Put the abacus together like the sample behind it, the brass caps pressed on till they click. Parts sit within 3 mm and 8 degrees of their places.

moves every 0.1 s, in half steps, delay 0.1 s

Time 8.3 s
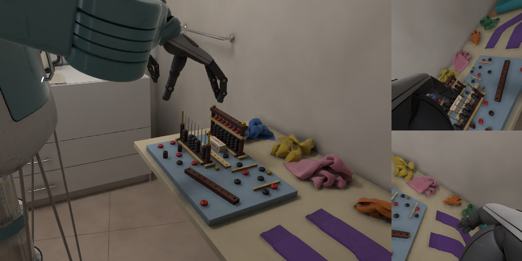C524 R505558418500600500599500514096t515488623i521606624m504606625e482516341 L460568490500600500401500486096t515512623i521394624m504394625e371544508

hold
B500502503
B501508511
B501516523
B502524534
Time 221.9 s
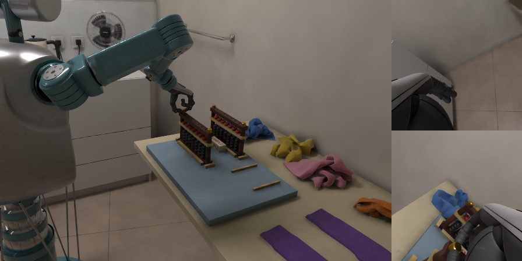C524 R496615540507600500587494548003t518533606i518559608m507545563e490533466 L343646578492599489440486421096t515512623i521394624m504394625e270610530

Rt500499500i500501500e510516493
R500498500t500498501i500502500
R500496500t500497501i500502499
R500492500t500496501i500503499
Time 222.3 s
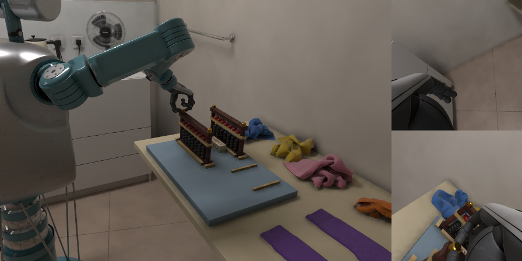C524 R496614540507600500587494548005t518532606i518561609m507545563e491535465 L343646578492599489440486421096t515512623i521394624m504394625e270609530

R499482498500500507500t499493500i499507500m500499504
R497476495500500514500t499496500i499506500m500499507
R483480490m500499509
R472492485e502498489
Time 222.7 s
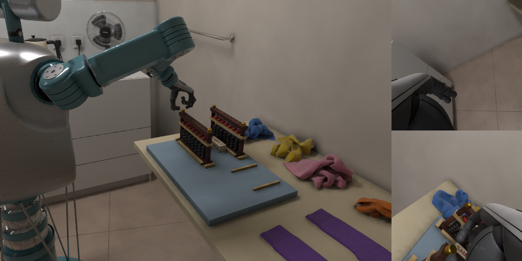C524 R495610539501600501588499548014t517526607i517567608m507543568e491533461 L343646578492599489440486421096t515512623i521394624m504394625e270609530

R478504489498500501500m500500504
R492512496m500500502
R499514498
R500514500m500500501
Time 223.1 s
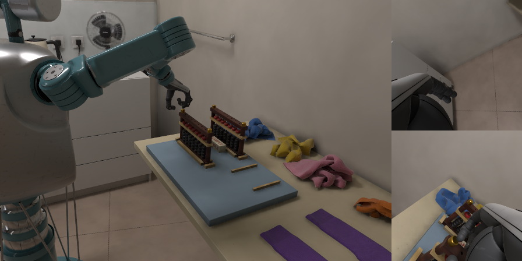C524 R492611537500600500588500548014t517526607i517568608m507543573e491534461 L343646578492599489440486421096t515512623i521394624m504394625e270610530

R500514500
R500520500
R499526498
R496532498
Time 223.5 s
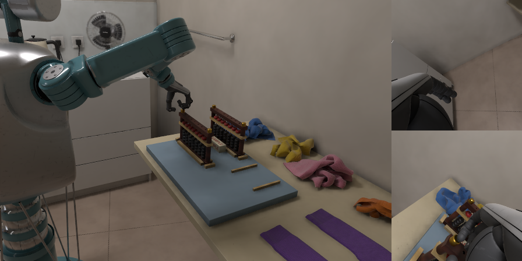C524 R492612538501600501588499548014t517526607i518567606m507543574e492535462 L343646578492599489440486421096t515512623i521394624m504394625e270610530

R496536498i499502504
R498538497i499503506
R495538496
hold
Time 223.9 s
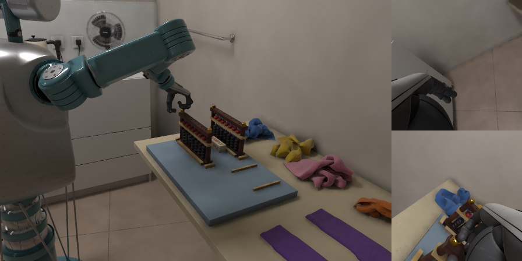C524 R492614538503600502588497548013t517526607i518565603m507543574e492535462 L343646578492599489440486421096t515512623i521394624m504394625e270610530

Ri498504508
Ri498505509
hold
Ri498506510
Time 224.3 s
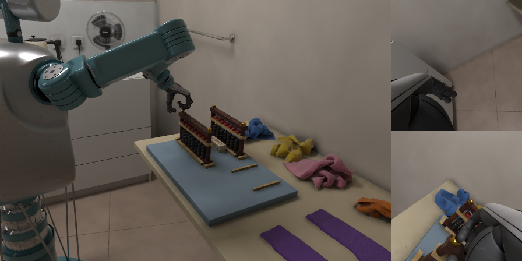C524 R492613538503600503588496547013t517526607i518565604m507543574e492535462 L343646578492599489440486421096t515512623i521394624m504394625e270610530

Ri498507510
R497524495t499494500i497515509
R497500495t498492501i496521508
R498482497t498492501i496522507
R500472497t499496500i497520504
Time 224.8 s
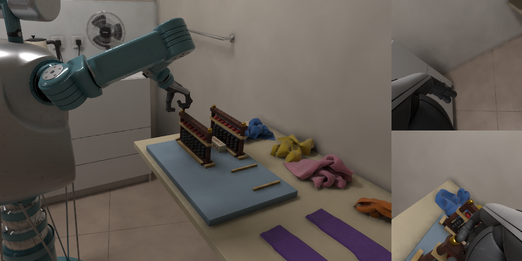C524 R492612538502600502588498548020t516522607i517571609m507543574e491534462 L343646578492599489440486421096t515512623i521394624m504394625e270610530

R494458495t500498499i499510500
R479436488i501494496
R458434478i502488495e496478473
R437448466i502489496e501492477
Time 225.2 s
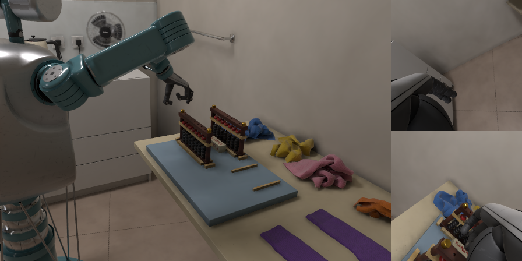C524 R490603536500600500588500548033t516517607i514588612m507543574e490529459 L343646578492599489440486421096t515512623i521394624m504394625e270610530

R432466462
R437474466
R450482474
R468490483
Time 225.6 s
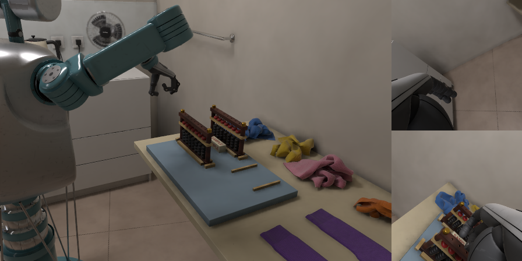C524 R477594529501600500588499548028t516517607i516577608m507543574e489526455 L343646578492599489440486421096t515512623i521394624m504394625e270610530

R483496490
hold
hold
hold
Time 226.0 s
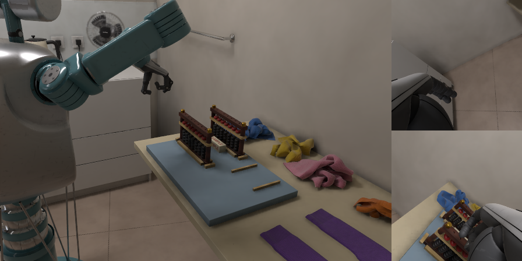C524 R472592526500600500588500548028t516517607i516577608m507543574e488524455 L343646578492599489440486421096t515512623i521394624m504394625e270610530

hold
hold
hold
hold
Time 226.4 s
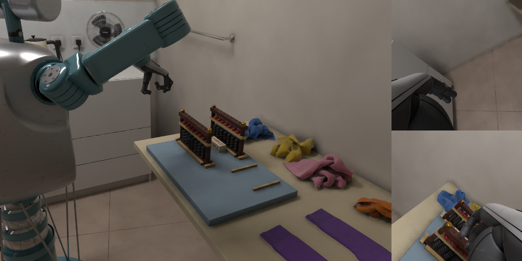C524 R472592526500600500588500548028t516517607i516577608m507543574e488524455 L343646578492599489440486421096t515512623i521394624m504394625e270610530

hold
hold
hold
hold
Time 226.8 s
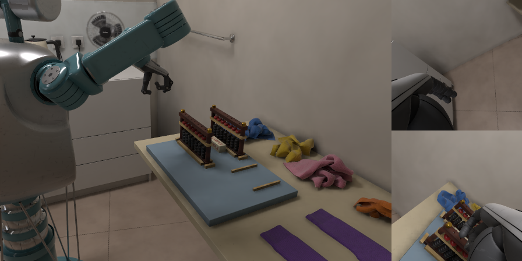C524 R472592526500600500588500548028t516517607i516577608m507543574e488524455 L343646578492599489440486421096t515512623i521394624m504394625e270610530

done
